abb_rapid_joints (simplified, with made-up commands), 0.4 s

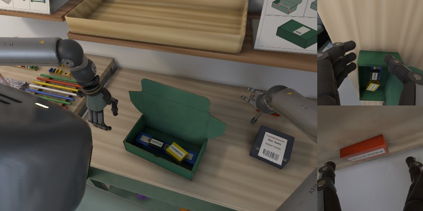R joints 95 39 -121 73 -36 -23 56, 796 -361 50, 68 -19 -71, 36 93 9, 126, tips 0 -76 145, 23 103 129, 0 74 146, -23 103 129. L joints 122 50 -121 121 -67 18 -28, 457 221 133, -1 -14 -99, 99 -13 1, 51, tips 0 35 145, 23 -34 146, 0 -33 147, -23 -33 146. Torso joints 692. Base. Camera 69 -167 763, 61 27 -75, 35 -93 -6
T_ROB_R: MoveAbsJ [95.4,38.5,-121.3,73.2,-35.8,-23.4,56.5], v10, fine, tool0;
T_ROB_R: g_MoveTo 126.1;
T_ROB_R: Set_thumb [0.0,-75.6,145.0];
T_ROB_R: Set_index [23.0,102.6,129.3];
T_ROB_R: Set_middle [0.0,73.8,146.2];
T_ROB_R: Set_ring [-23.0,102.7,128.9];
T_ROB_L: MoveAbsJ [122.3,50.5,-121.2,121.2,-67.5,17.7,-28.4], v10, fine, tool0;
T_ROB_L: g_MoveTo 50.7;
T_ROB_L: Set_thumb [0.0,35.1,145.2];
T_ROB_L: Set_index [23.0,-33.8,146.5];
T_ROB_L: Set_middle [0.0,-33.3,146.6];
T_ROB_L: Set_ring [-23.0,-33.2,146.4];
Set_torso [691.8];
Set_base [0.0,0.0,0.0];

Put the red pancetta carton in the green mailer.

T_ROB_R: MoveAbsJ [91.1,35.8,-121.4,65.1,-31.7,-20.4,53.8], v100, fine, tool0;
T_ROB_R: g_MoveTo 120.4;
T_ROB_R: Set_thumb [0.0,-68.9,145.1];
T_ROB_R: Set_index [23.0,101.8,129.4];
T_ROB_R: Set_middle [0.0,66.0,146.3];
T_ROB_R: Set_ring [-23.0,102.2,129.4];
T_ROB_L: g_MoveTo 50.4;
T_ROB_L: Set_thumb [0.0,34.6,145.1];
T_ROB_L: Set_index [23.0,-33.9,146.5];
T_ROB_L: Set_middle [0.0,-33.4,146.6];
T_ROB_L: Set_ring [-23.0,-33.9,146.4];
Set_base [0.1,-0.1,0.0];
